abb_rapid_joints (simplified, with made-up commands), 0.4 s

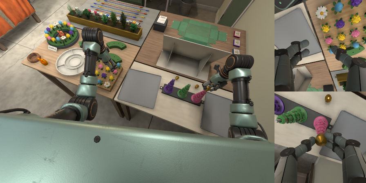R joints 15 27 92 28 -107 82, 485 -391 188, 0 0 -100, 16 -99 0, 18, tips 0 -18 145, 12 17 146, -12 17 147. L joints 26 2 91 6 -111 -124, 556 231 229, 9 -7 -99, 59 81 -1, 50, tips 0 34 146, 12 -33 147, -12 -33 147. Torso joints 875. Base. Camera 116 6 815, 43 5 -90, 10 -99 0
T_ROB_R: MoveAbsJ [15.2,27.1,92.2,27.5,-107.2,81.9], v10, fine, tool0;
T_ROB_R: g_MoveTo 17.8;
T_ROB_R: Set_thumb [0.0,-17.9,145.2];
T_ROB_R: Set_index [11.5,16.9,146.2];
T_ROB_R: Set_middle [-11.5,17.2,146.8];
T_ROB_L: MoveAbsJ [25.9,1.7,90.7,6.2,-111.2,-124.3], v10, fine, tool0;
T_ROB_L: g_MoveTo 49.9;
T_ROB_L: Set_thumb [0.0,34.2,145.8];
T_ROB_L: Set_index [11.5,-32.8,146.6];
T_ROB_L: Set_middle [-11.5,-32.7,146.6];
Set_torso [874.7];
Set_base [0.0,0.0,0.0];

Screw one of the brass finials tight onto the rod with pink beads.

T_ROB_R: MoveAbsJ [15.2,27.2,92.2,27.8,-107.0,134.6], v10, fine, tool0;
T_ROB_R: g_MoveTo 2.9;
T_ROB_R: Set_thumb [0.0,-0.7,137.9];
T_ROB_R: Set_index [11.5,4.8,141.8];
T_ROB_R: Set_middle [-11.5,3.8,142.1];
T_ROB_L: MoveAbsJ [25.8,1.7,90.8,6.2,-111.2,-124.3], v10, fine, tool0;
T_ROB_L: g_MoveTo 50.0;
T_ROB_L: Set_thumb [0.0,34.3,145.8];
T_ROB_L: Set_index [11.5,-32.5,146.5];
T_ROB_L: Set_middle [-11.5,-32.5,146.5];
